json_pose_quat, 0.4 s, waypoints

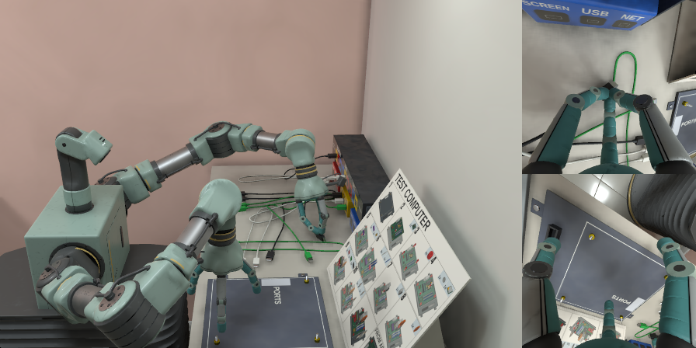R 388 -272 83, 0 0 -100, 0 100 0, 142, tips 0 -82 147, 71 41 147, -71 41 147. L 639 108 35, 22 -30 -93, 47 -80 37, 0, tips 0 8 148, 8 -3 147, -6 -2 146. Base. Camera 446 -1233 805, 2 91 -41, 100 -2 0
{"right": {"position": [0.388, -0.272, 0.083], "rotation": [0.001, 0.000, -1.000, -0.001], "gripper": 0.142, "thumb": [0.000, -0.082, 0.147], "index": [0.071, 0.041, 0.147], "middle": [-0.071, 0.041, 0.147]}, "left": {"position": [0.639, 0.108, 0.035], "rotation": [0.179, 0.945, 0.264, 0.067], "gripper": 0.000, "thumb": [0.000, 0.008, 0.148], "index": [0.008, -0.003, 0.147], "middle": [-0.006, -0.002, 0.146]}, "base": [0.000, 0.000, 0.000]}

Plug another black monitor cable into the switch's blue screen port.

{"left": {"position": [0.633, 0.106, 0.024], "rotation": [-0.006, 0.958, 0.270, 0.093], "thumb": [0.000, 0.002, 0.145], "index": [0.002, -0.001, 0.144], "middle": [-0.001, -0.001, 0.144]}}
